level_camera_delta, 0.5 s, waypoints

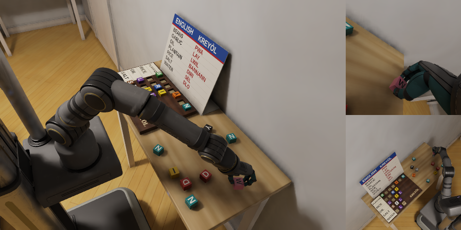R 209 692 414, 0 100 0, 100 0 4, 26, tips 13 21 104, 18 59 105, 3 59 105. Base. Camera 755, 0 69 72, 100 0 0

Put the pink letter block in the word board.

R416476632504486509485t501510498i500493499m500496498 B500500500
